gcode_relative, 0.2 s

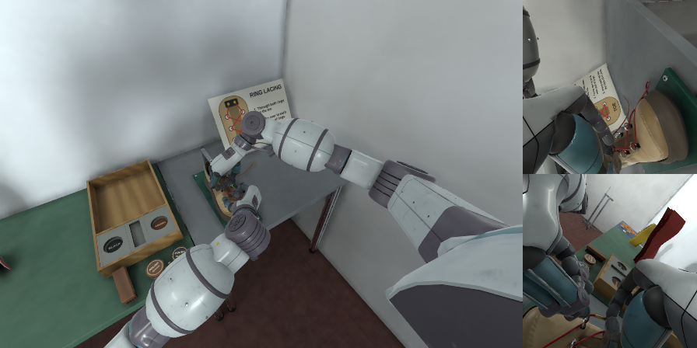R 653 -108 946, 5 21 -98, -22 96 19, 0, tips 24 49 134, 28 66 136, 9 56 79. L 591 -121 956, 78 41 -46, -47 88 -1, 7, tips 21 -38 153, 24 -78 155, 9 -55 93. Base. Head -23 45. Camera 122 -32 1536, 64 -28 -71, -40 -92 0

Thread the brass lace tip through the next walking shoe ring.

T2 G91 G1 X9.6 Y0.8 Z-3.9 A0.6 B-1.8 C-5.8 S7.4
